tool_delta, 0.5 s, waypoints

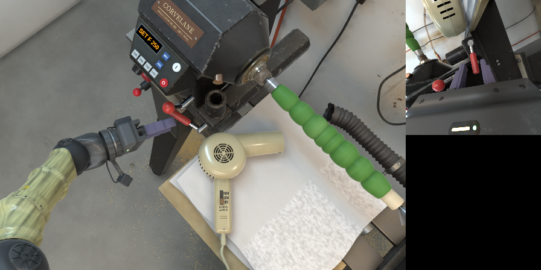R -86 818 271, 85 31 42, -35 94 2, 32. Camera 1782, 0 96 29, 100 1 0

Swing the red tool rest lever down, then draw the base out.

R498500535500500500500
